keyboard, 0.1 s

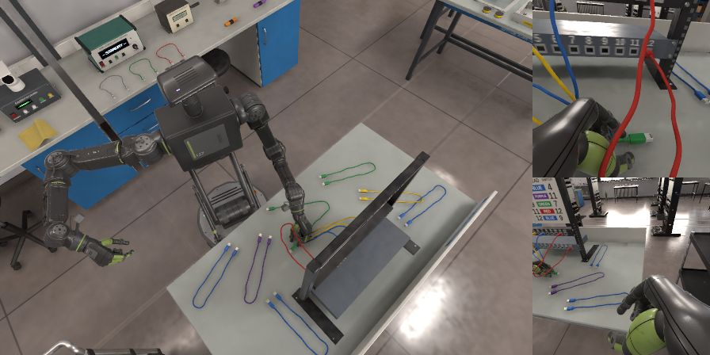R -563 1035 314, 51 77 38, 59 0 -81, 14, tips 15 26 124, 15 67 125, 6 44 74, -10 40 66, -22 39 60. L 55 1307 409, -38 76 -52, -80 1 60, 11, tips 14 -28 125, 16 -65 125, 6 -44 74, -9 -41 66, -21 -39 60. Base. Camera 1322, -5 87 49, 100 6 0

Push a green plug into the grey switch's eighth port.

-
